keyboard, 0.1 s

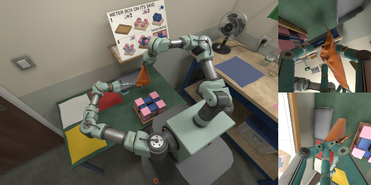R 46 624 707, -20 89 41, 5 42 -90, 0, tips 0 -7 148, 9 2 149, 2 3 143. L -86 808 648, 77 47 43, -51 4 86, 59, tips 0 38 147, 32 -19 147, -33 -19 147. Base. Camera 993, 0 81 59, 100 0 0

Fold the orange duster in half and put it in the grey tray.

R> s1 k1 e2 j1 z42
